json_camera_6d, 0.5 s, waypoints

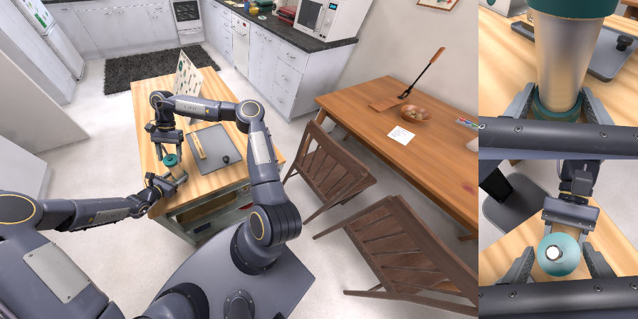R -285 -3 655, -7 92 40, -99 -10 6, 68. L -286 73 754, 39 -43 82, 91 35 -25, 65. Base. Camera 679, 0 -59 -81
{"right": {"position": [-0.285, -0.003, 0.655], "rotation": [-0.089, 0.392, -0.916, -0.994, -0.096, 0.055], "gripper": 0.068}, "left": {"position": [-0.286, 0.073, 0.754], "rotation": [0.177, -0.836, -0.520, 0.906, 0.345, -0.246], "gripper": 0.065}, "base": [0.000, 0.000, 0.000]}

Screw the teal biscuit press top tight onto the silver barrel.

{"right": {"position": [-0.285, -0.002, 0.655], "rotation": [0.291, 0.358, -0.887, -0.942, 0.271, -0.199], "gripper": 0.068}, "left": {"position": [-0.286, 0.073, 0.754], "rotation": [0.177, -0.835, -0.521, 0.905, 0.345, -0.247], "gripper": 0.055}, "base": [0.000, 0.000, 0.000]}
